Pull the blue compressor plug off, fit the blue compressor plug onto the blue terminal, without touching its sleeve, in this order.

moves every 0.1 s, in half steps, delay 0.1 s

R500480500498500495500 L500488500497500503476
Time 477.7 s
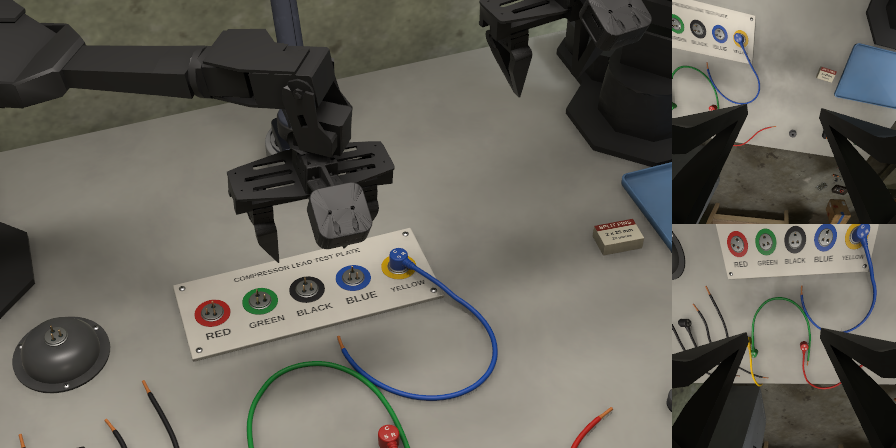C544 R488697445498600501596501529066 L548673476501600501596499529066

R495478502 L490500502497498501500
R484476506 L472518503
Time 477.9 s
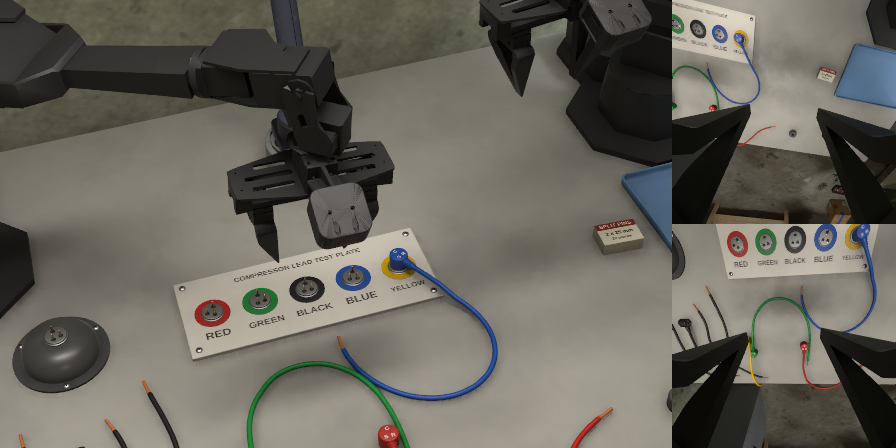C544 R488697445498600501596501529066 L548673476501600501596499529056

R469468510 L446540509499496502500
R456454516 L424562514500496500500
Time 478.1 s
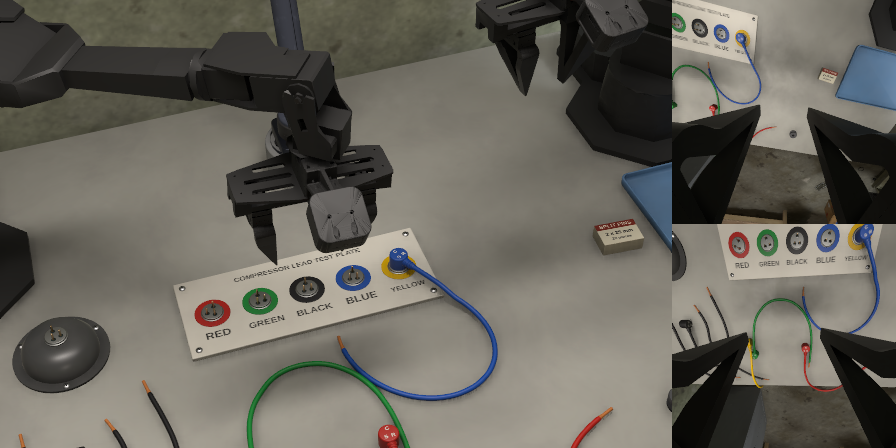C544 R487699445497600501596502529066 L547674477501600501595499530042

R448444519 L411576520502494501500
R445444520 L404584519500494500500
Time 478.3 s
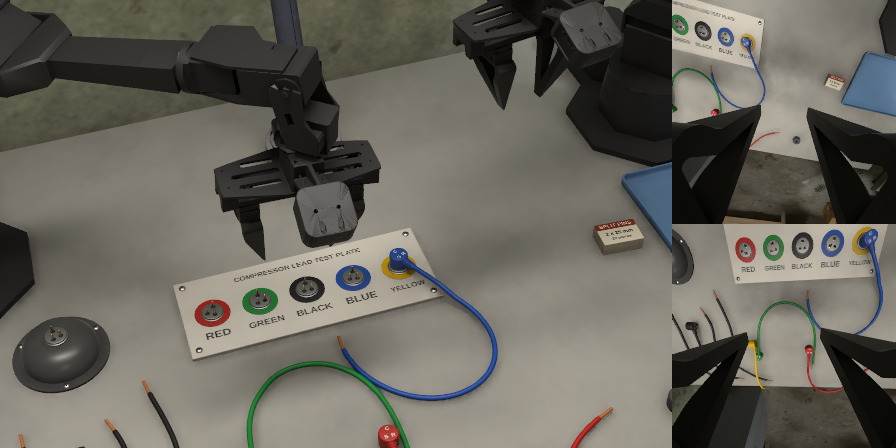C544 R483697447497600501596502529066 L540680477501600501595499532042

R444446519 L405590517499494502500
R444448519 L409594517499494502500
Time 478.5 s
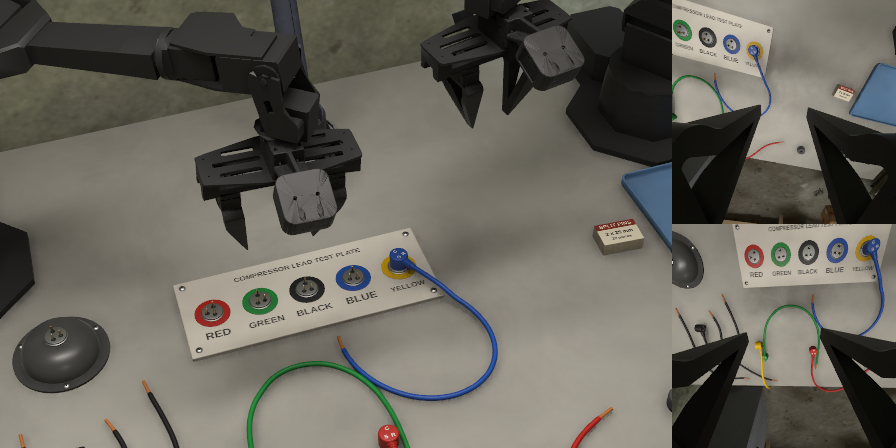C544 R479695448498600501596502529066 L533687479501600502594498534042

R443450521 L417596516499494502500
R443454521 L425600513500492500500
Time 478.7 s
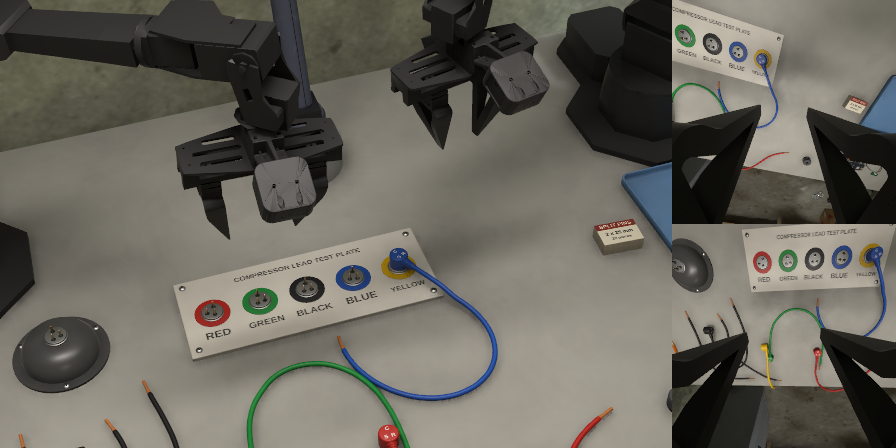C544 R475692449498600501596502529066 L526695480501600502593498536042

R443456521 L433604512500492500500
R444458519 L443610510500492500500
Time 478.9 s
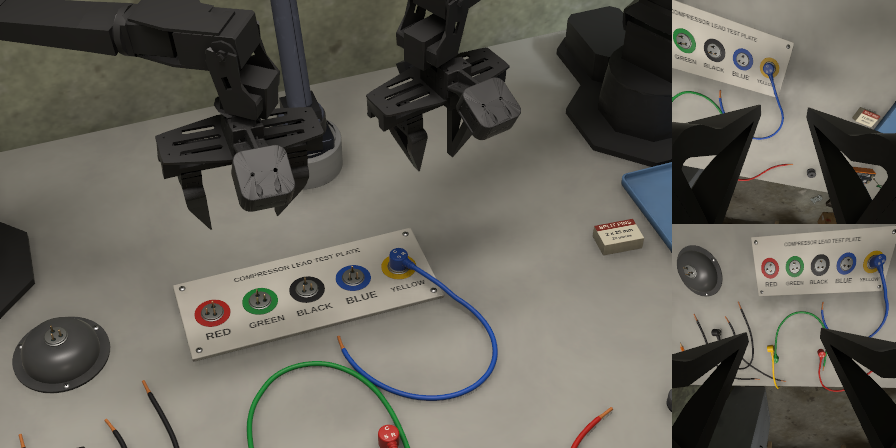C544 R470690451498600501596502529066 L520703481501600502592498538042

R449460517 L455608508499492502500
R459466513 L464604506
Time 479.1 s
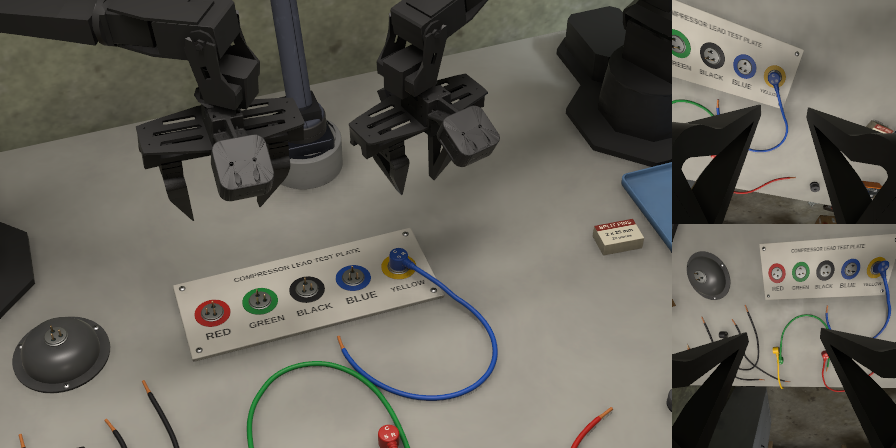C544 R466689453498600501596502529066 L515712482502600502591497540042

R471472507 L477590503499494502500
R483476504 L487570501
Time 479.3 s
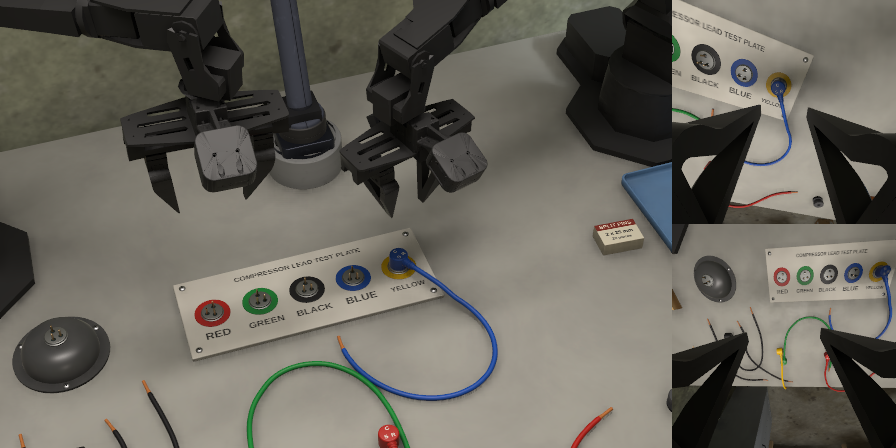C544 R463687454498600501596502529066 L513721482502600502591498542042

L493544501499496502500
L496522500
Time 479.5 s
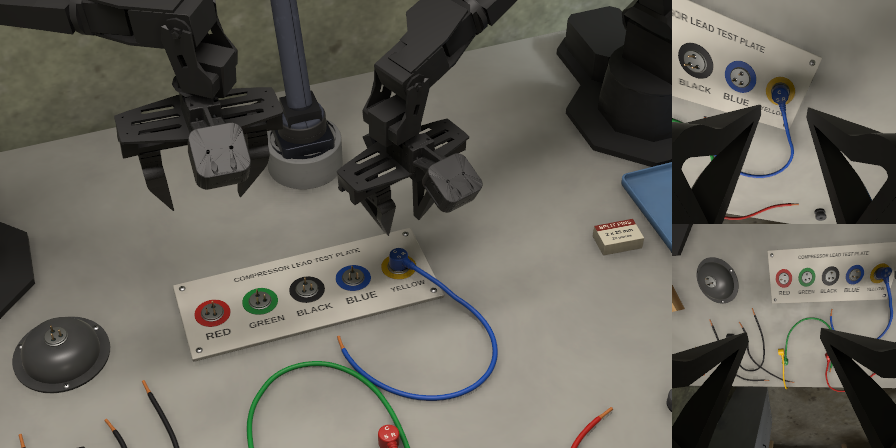C544 R462687454498600501596501529066 L512727482502600502590497543042

hold
hold
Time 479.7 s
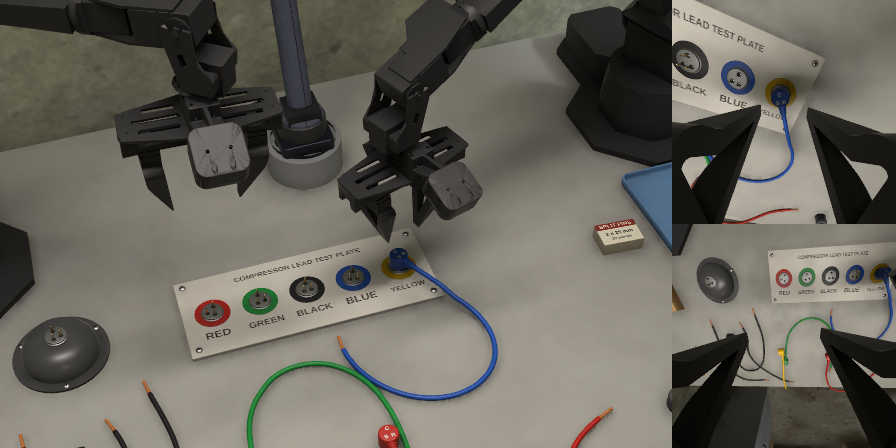C544 R462687454498600501596501529066 L512729482502600502590498544042

L496500500
L495514498499502502500
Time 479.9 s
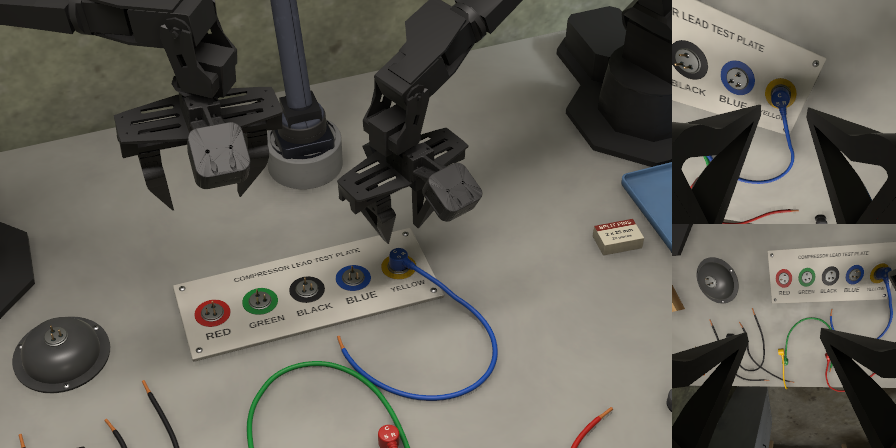C544 R462687454498600501596501529066 L512729482502600502590498544042

L495532498497506501500
L495544498497508501500
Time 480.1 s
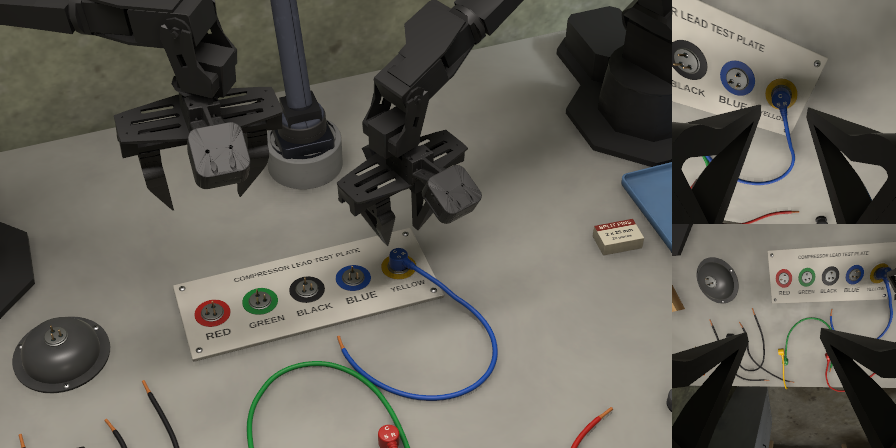C544 R462687454498600501596501529066 L512730482502600502590498544042

L495546498
L494538499498506499500
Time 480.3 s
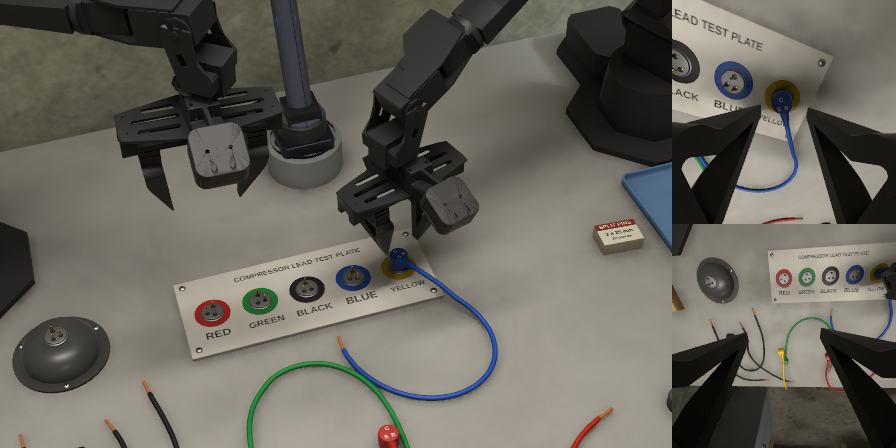C544 R462687454498600501596501529066 L512734482502600502591498542042

L494526499
L496514500
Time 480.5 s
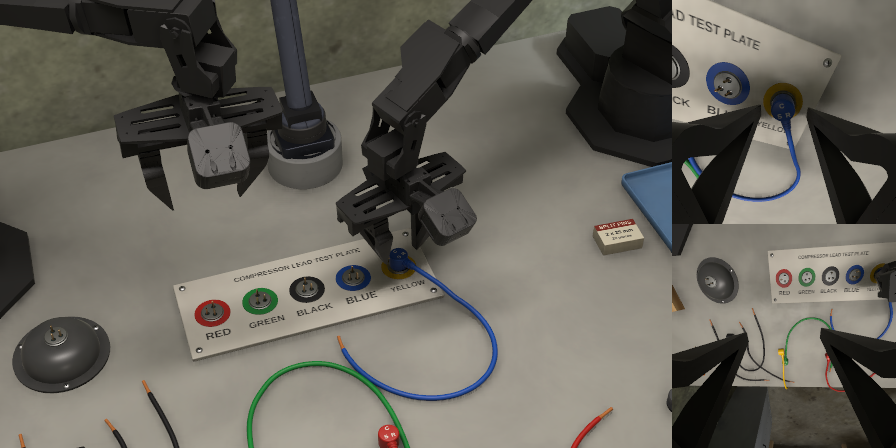C544 R462687454498600501596501529066 L511738482502600502591497541042

hold
hold
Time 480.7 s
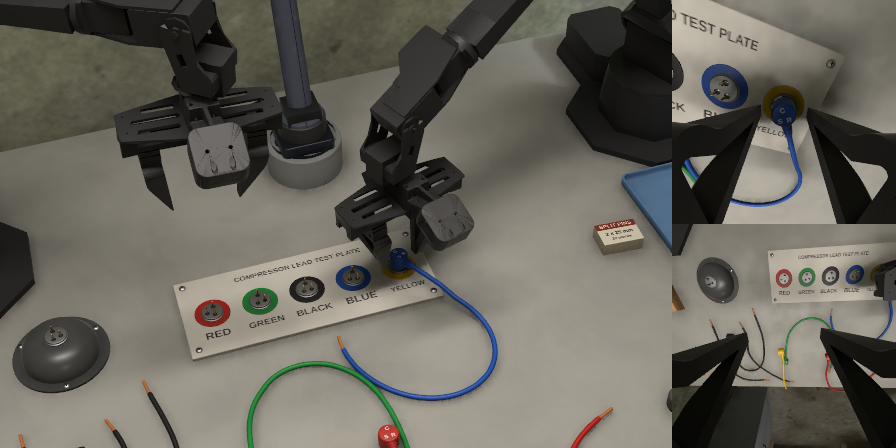C544 R462687454498600501596501529066 L511739482502600502591497540042

hold
L496488498497502503460
L495482496496500505460
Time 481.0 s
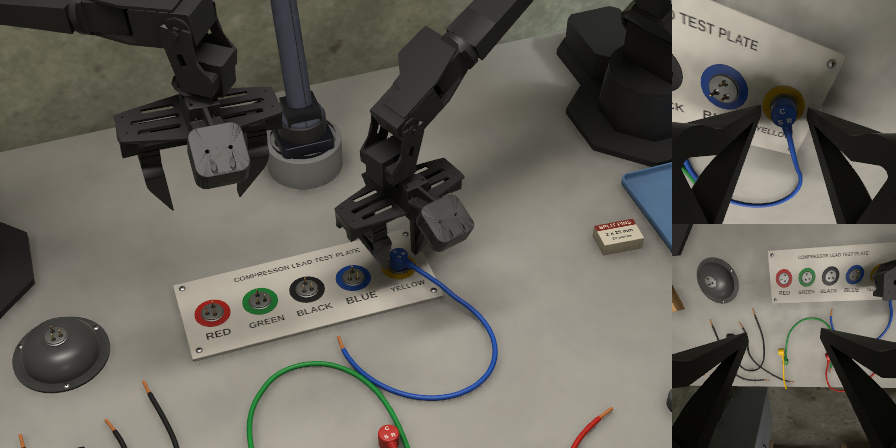C544 R462687454498600501596501529066 L511739482502600502591497540042

L493480495496500505461
hold
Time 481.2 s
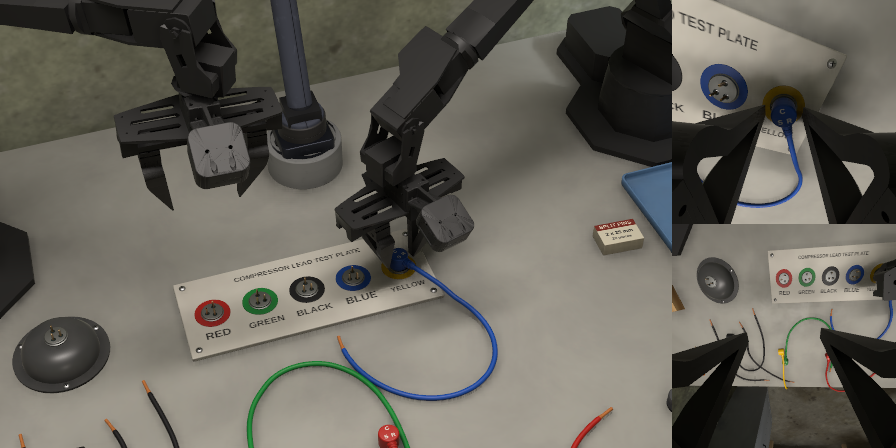C544 R462687454498600501596501529066 L511739482502600502591497540030

hold
hold
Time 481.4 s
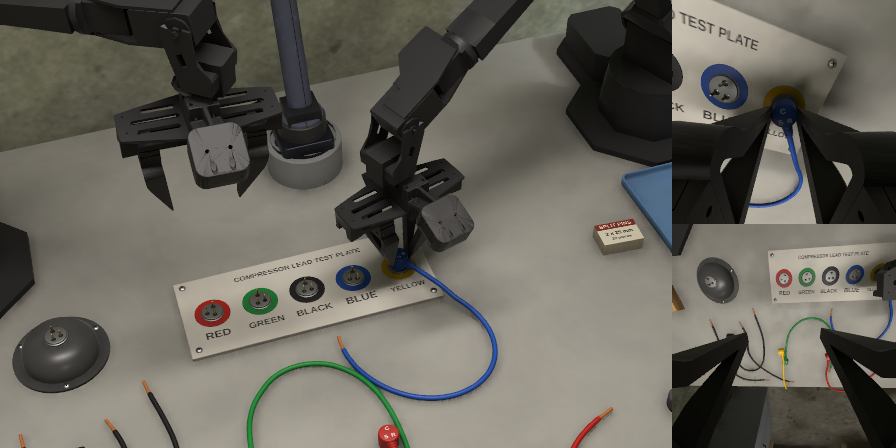C544 R462687454498600501596501529066 L511739482502600501591497540021

L490460493495500507500
L485442489492500509500
L482428486491500511500
L480416485490500513500
L482410486491500511500
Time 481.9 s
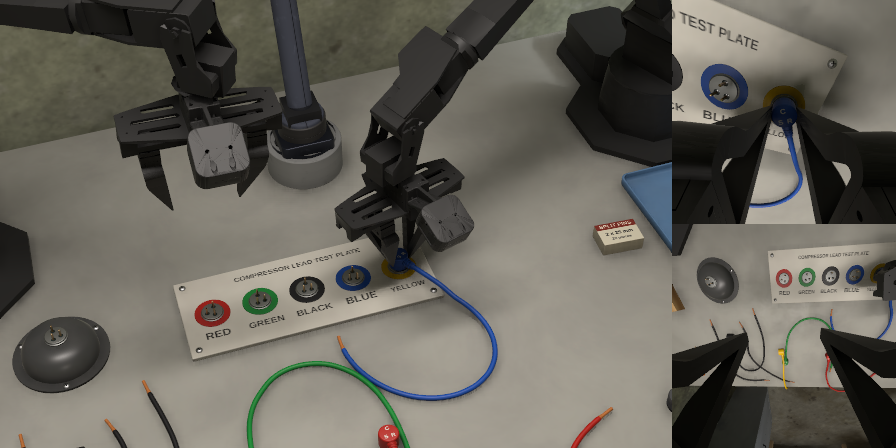C544 R462687454498600501596501529066 L511739482502600502591497541021

L485408489491500511500
hold
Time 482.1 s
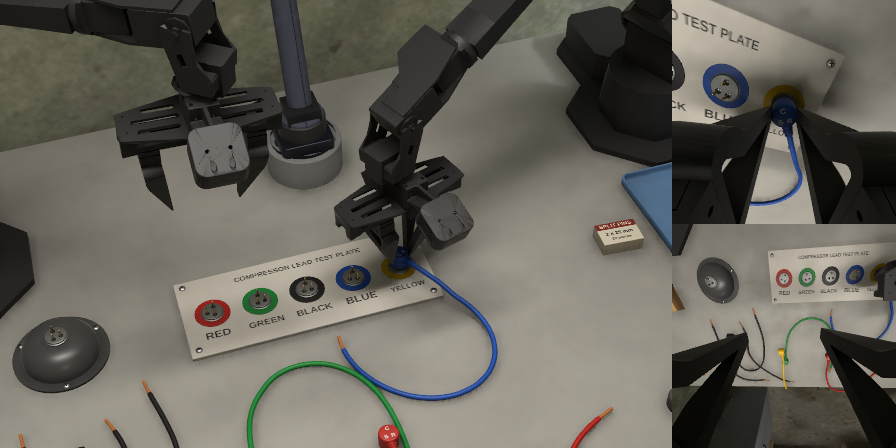C544 R462687454498600501596501529066 L511738482503600502591496541021

hold
hold
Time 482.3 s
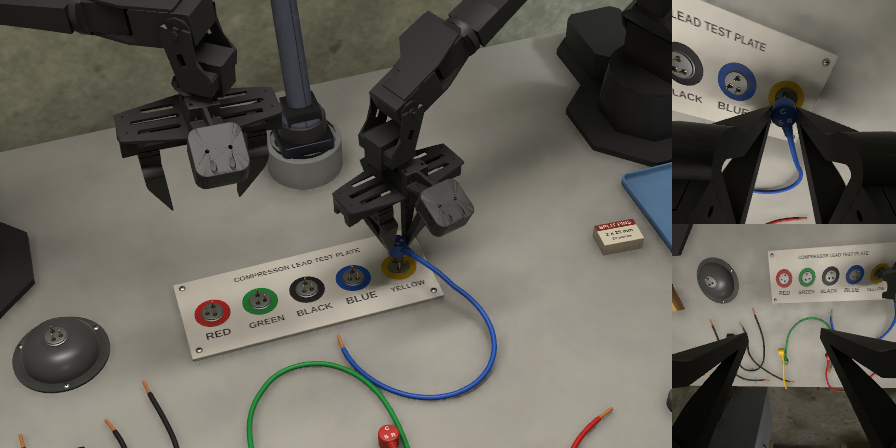C544 R462687454498600501596501529066 L511732481501600501591499541021

hold
L492430492
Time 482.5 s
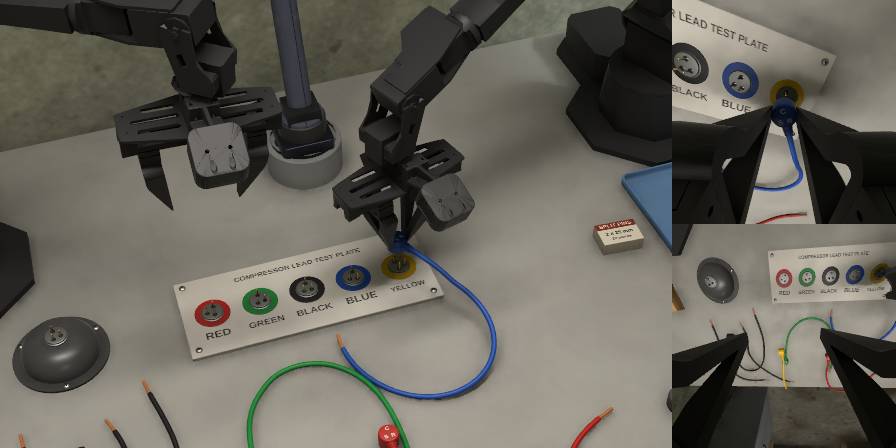C544 R462687454498600501596501529066 L511732481501600500591499541021

L494396493
L496354494
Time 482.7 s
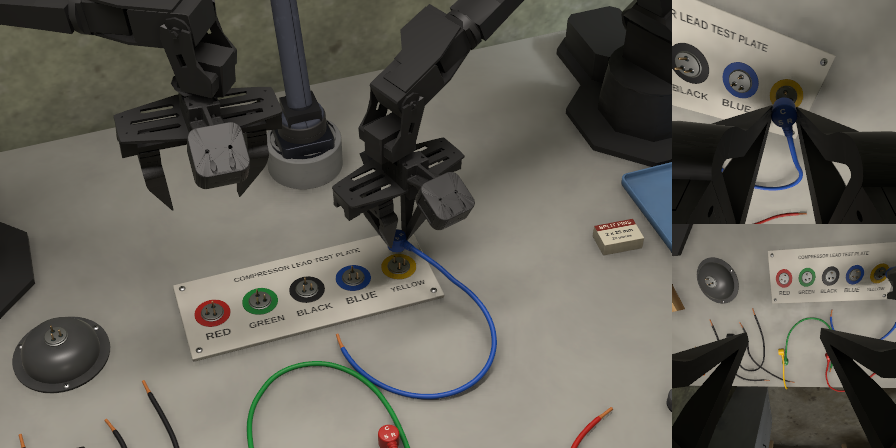C544 R462687454498600501596501529066 L511730481501600501591498541021

L495336496494502508500
L491356496495510507500
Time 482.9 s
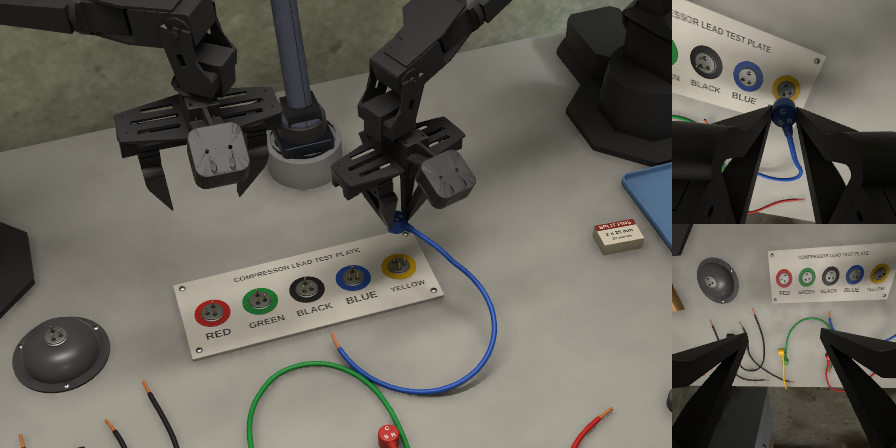C544 R462687454498600501596501529066 L511721481501600501591499541021

L483390495497522503500
L468424493497544503500
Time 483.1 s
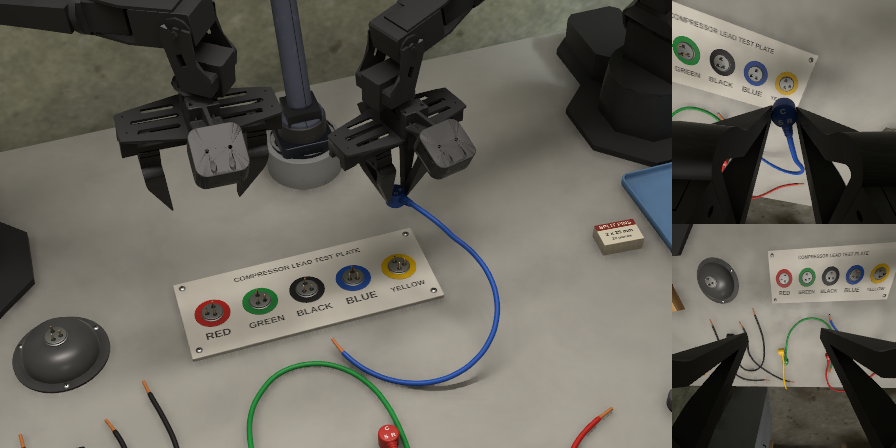C544 R462687454498600501596501529066 L510712481501600501592499538021

L452448490497564503500
L442474488497576503500
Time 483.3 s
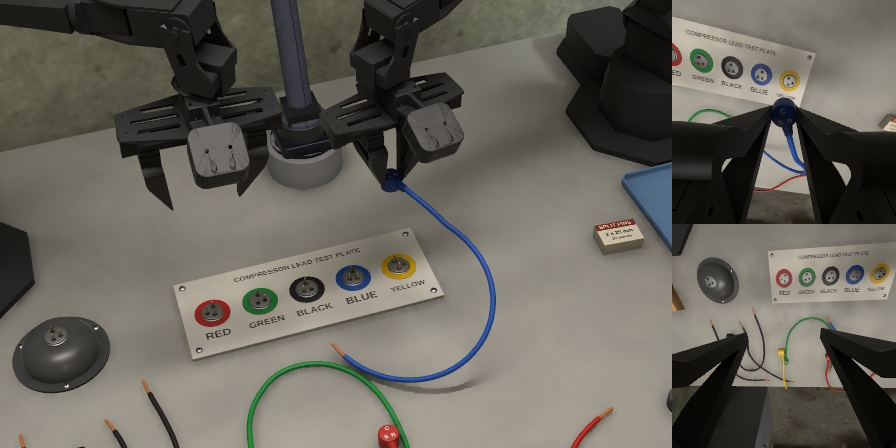C544 R462687454498600501596501529066 L508706480501600500597499526021

L438488486495578502500
L444508484495570502500
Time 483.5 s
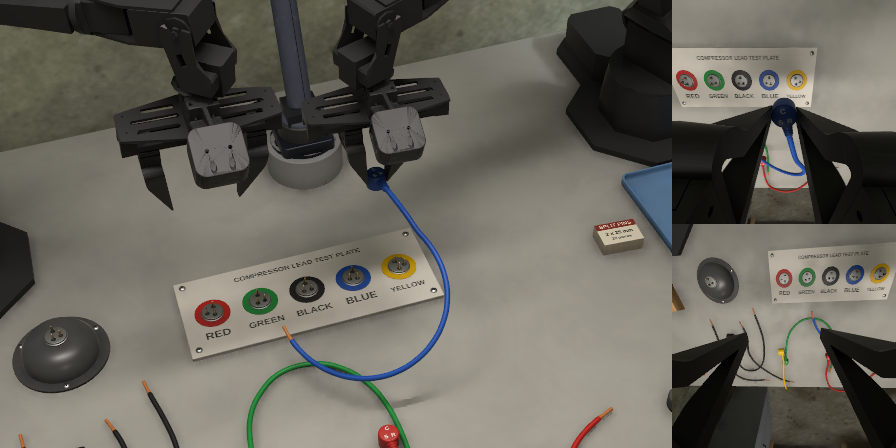C544 R462687454498600501596501529066 L504706479501600500600499503021

L450532485494556504500
L465570489497536503500
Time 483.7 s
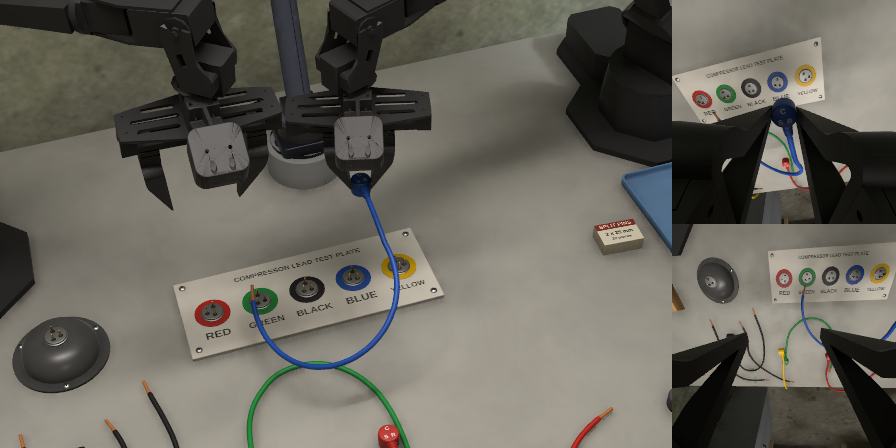C544 R462687454498600501596501529066 L500708478501600499598499483021

L480600491
L495618496
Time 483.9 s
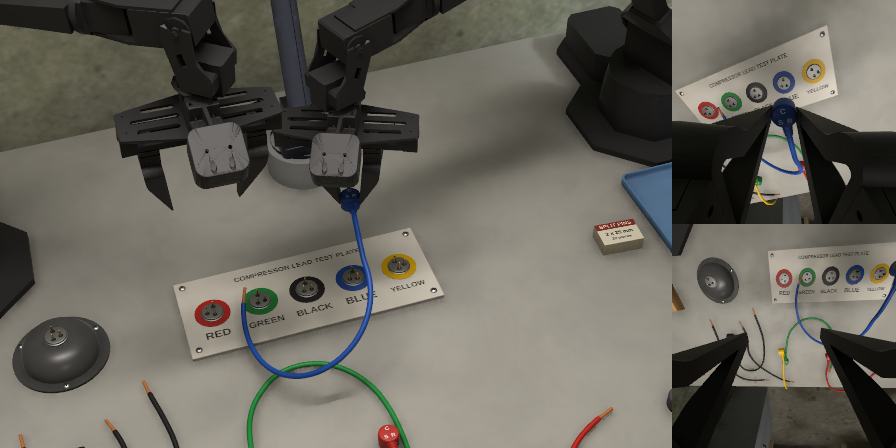C544 R462687454498600501596501529066 L497713477500600499596499473021

L501614498
L503588497
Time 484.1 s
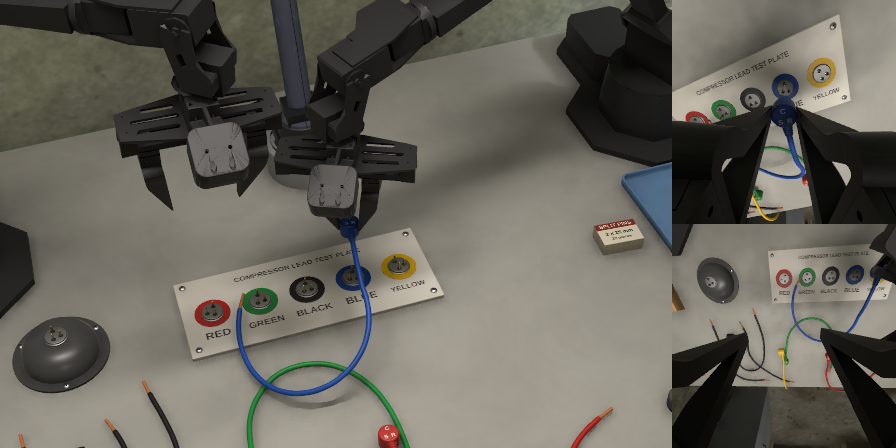C544 R462687454498600501596501529066 L497724477500600499596499472021

L502558496
L500530496
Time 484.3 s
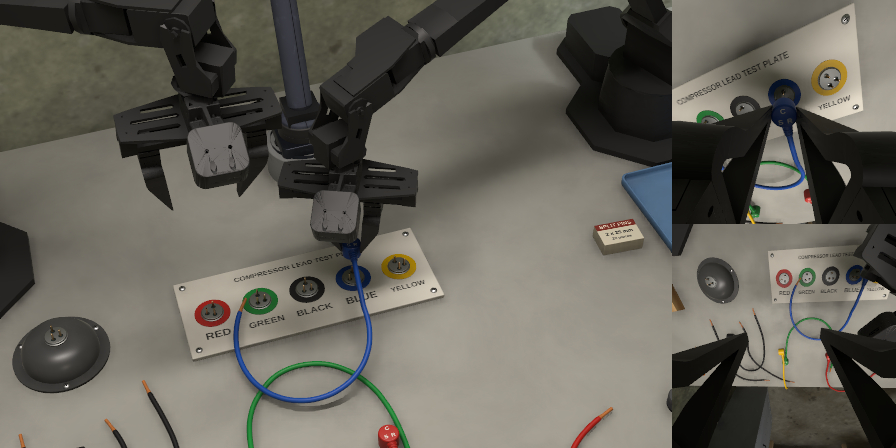C544 R462687454498600501596501529066 L497732478500600499596499472021

hold
hold
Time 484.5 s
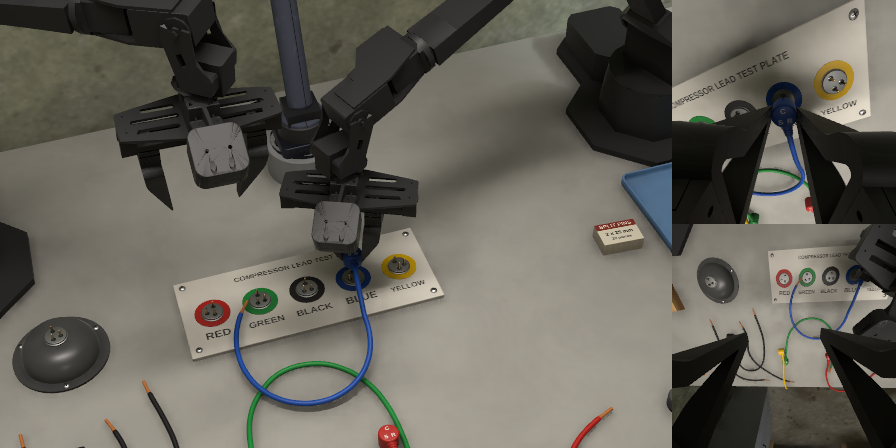C544 R462687454498600501596501529066 L497734478500600499596499472021

hold
L501498494
L499502493
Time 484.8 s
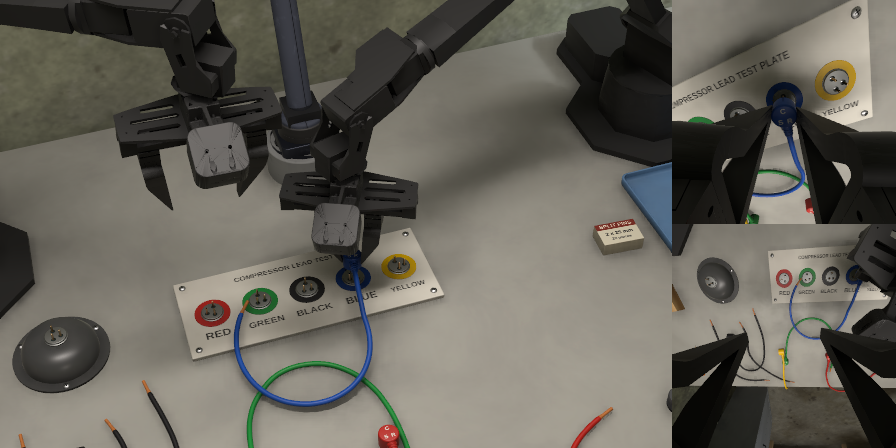C544 R462687454498600501596501529066 L497735478500600499596499472021

L499506493
L499506493
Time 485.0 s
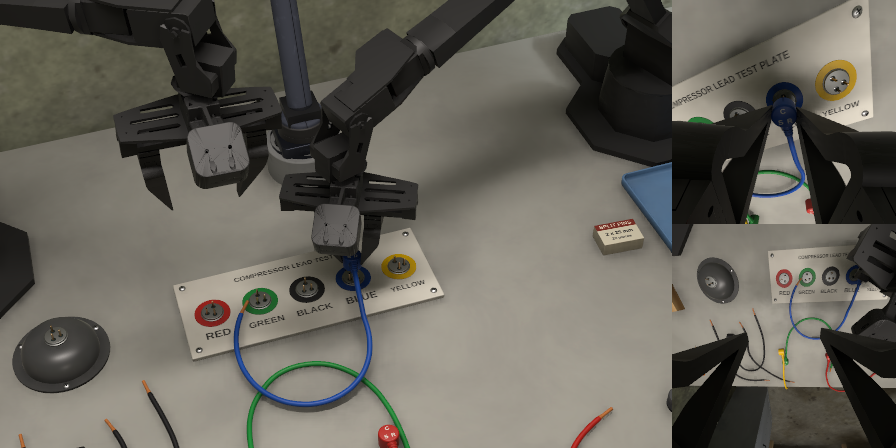C544 R462687454498600501596501529066 L497735478500600499596499472021

L500506496498500499500
L502504496
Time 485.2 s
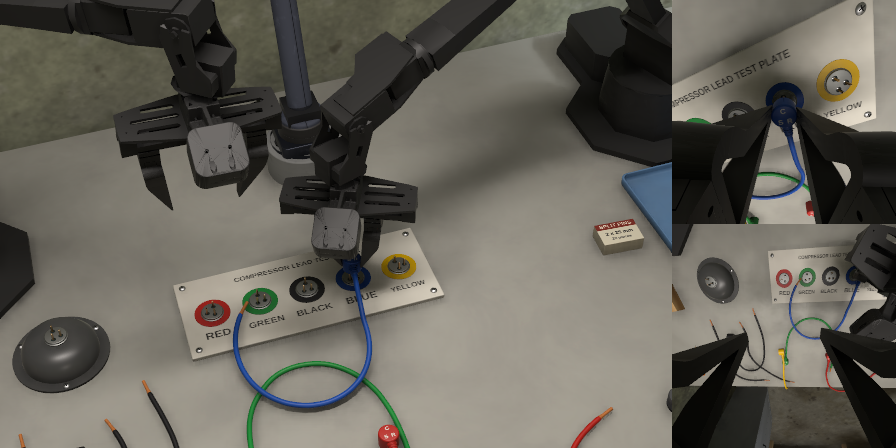C544 R462687454498600501596501529066 L497736477500600499596499472021

L502502496
hold
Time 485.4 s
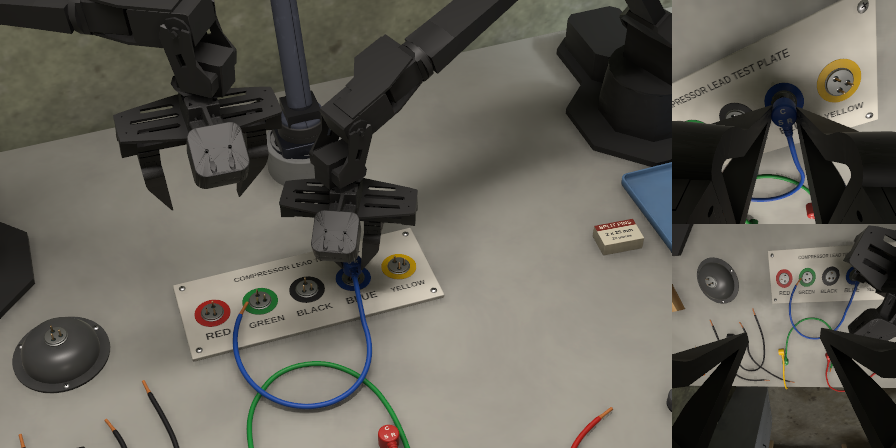C544 R462687454498600501596501529066 L497737477501600499596499472021

L500498496
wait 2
R496482500 L501500498500500500500
L502504501
L504514502501500498500
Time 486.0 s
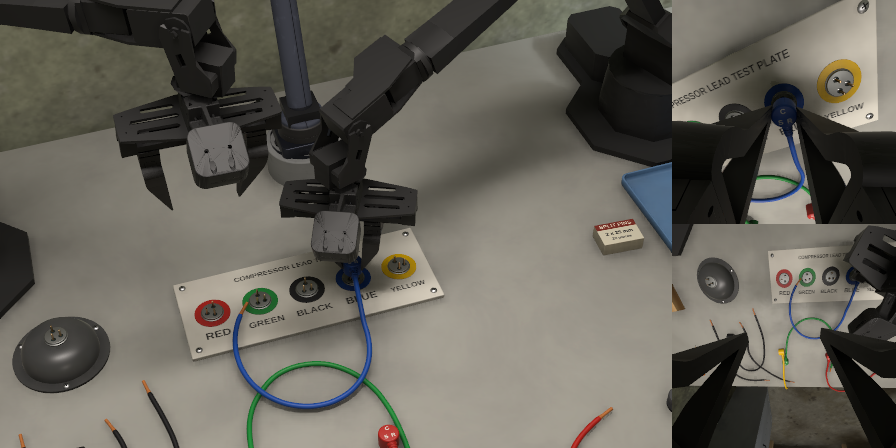C544 R462687454498600501596501529066 L497737477501600499596499472021

L505524502
L507524503502500496500
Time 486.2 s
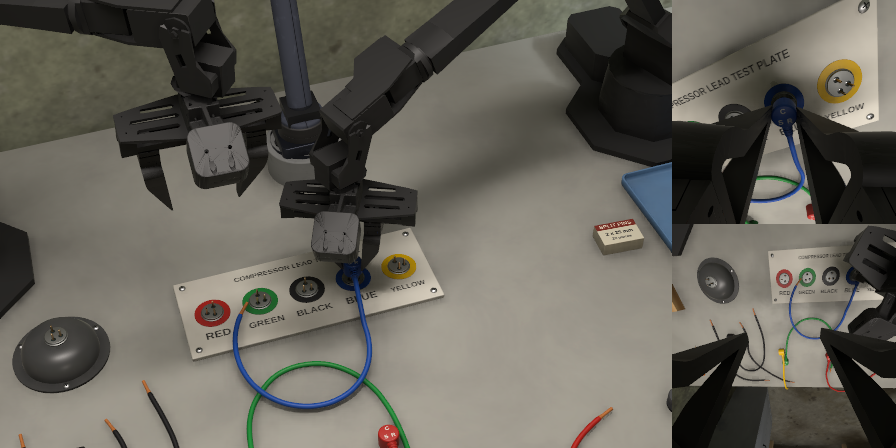C544 R462687454498600501596502529066 L497738477501600499596499472021

L507522503
hold
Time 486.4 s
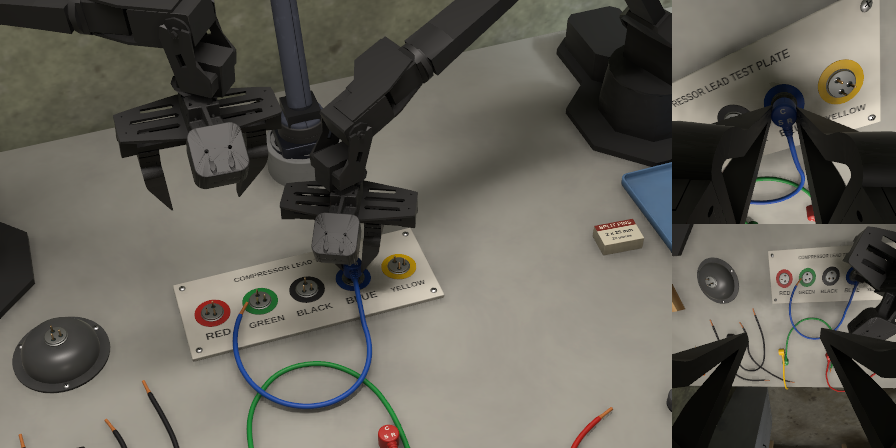C544 R462687454498600501596502529066 L497738477501600498596499472021

hold
L500498500500500500500
L495480496498500504510
L493476495
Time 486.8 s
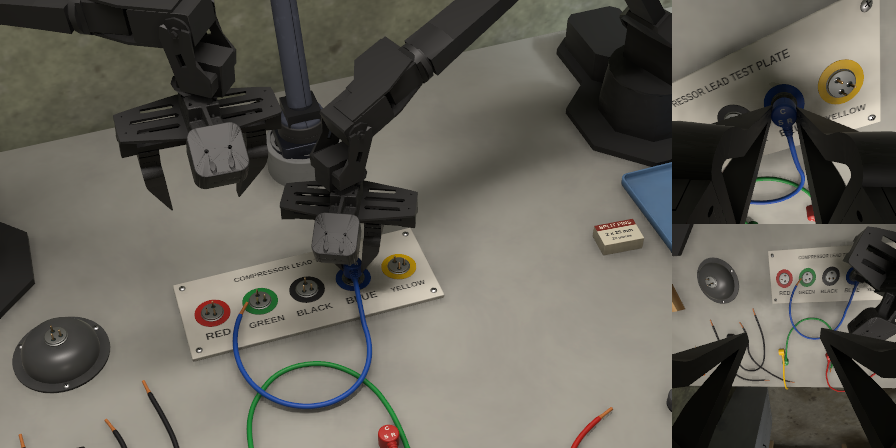C544 R462687454498600501596502529066 L497738477501600498596499472022

hold
L492474494496500505500
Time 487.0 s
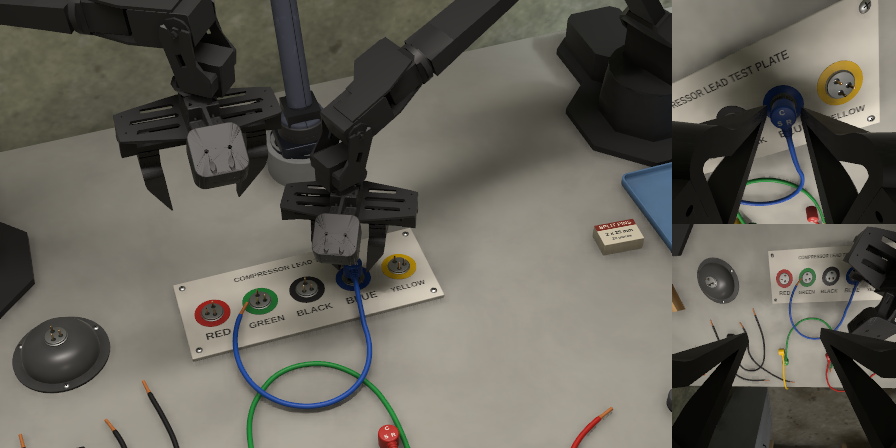C544 R462687454498600501596502529066 L497738478501600499596498472031

L492472494495496507500
L489458495497480507500
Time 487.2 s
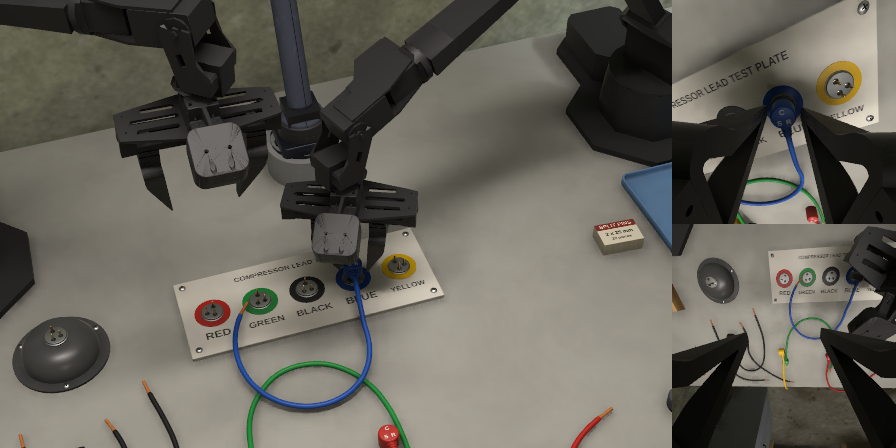C544 R462687454498600501596502529066 L497738478501600499596498472031

L489442495497464507500
L489432495499456508500
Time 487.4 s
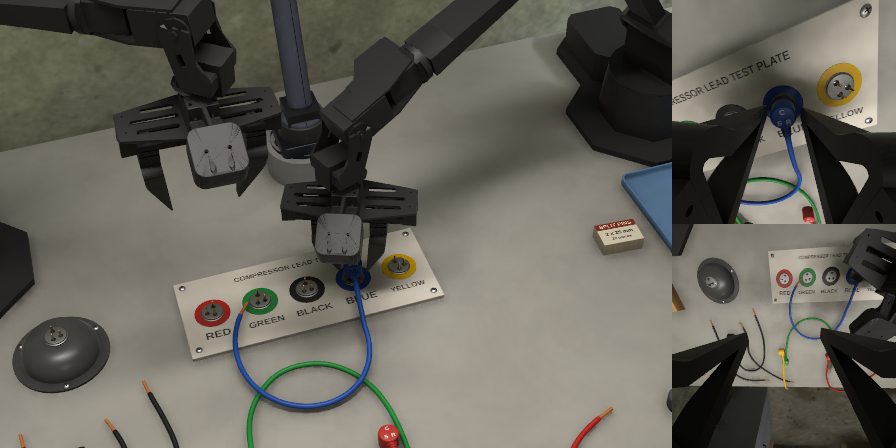C544 R462687454498600501596502529066 L497738478502600499597498477031

L489430495497462507500
L490436493496474509500
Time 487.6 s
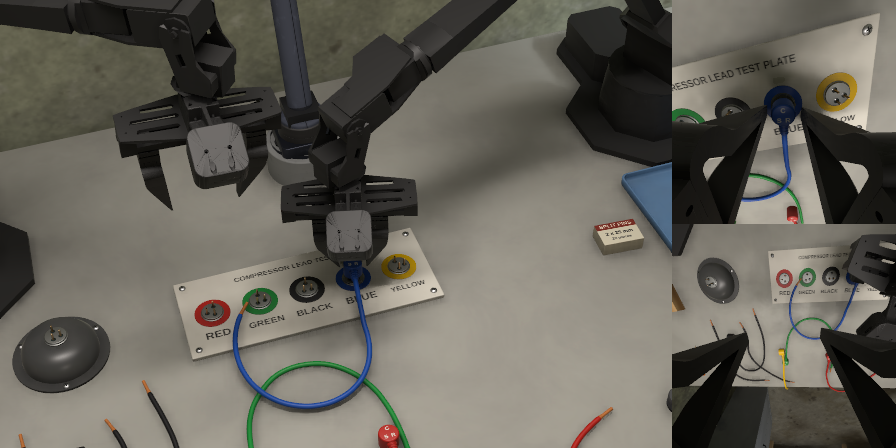C544 R462687454498600501596502529066 L497736478502600501600498490031

hold
hold
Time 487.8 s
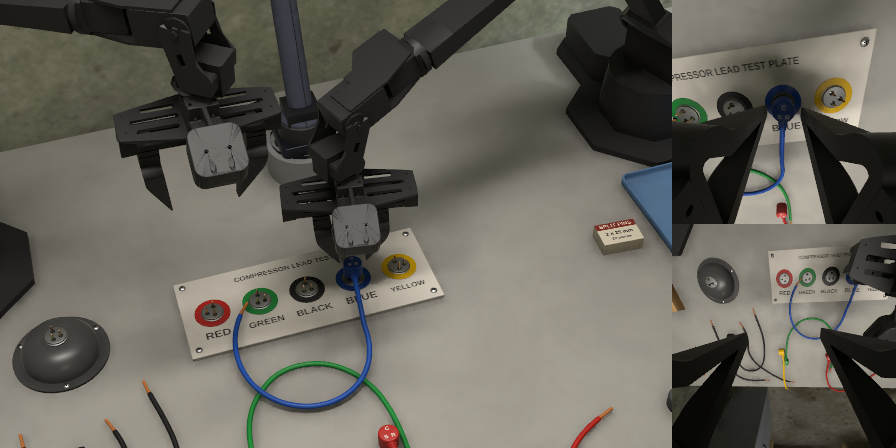C544 R462687454498600501596502529066 L497734478502600501600498497031

hold
L491456490494498508479
